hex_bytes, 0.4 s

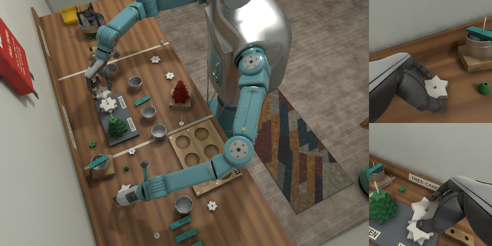R -347 879 647, 20 89 -41, -90 0 -43, 29, tips 15 16 124, 15 76 125, 6 45 63. L -226 1001 255, -25 89 37, 83 0 55, 37, tips 15 -11 124, 15 -82 125, 7 -43 74. Base. Camera 1017, 0 87 49, 100 0 0

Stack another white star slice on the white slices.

6AF807A8E800800800DA98008008008008008008008008008008008008008008009D1800800800800800800800800800800800800
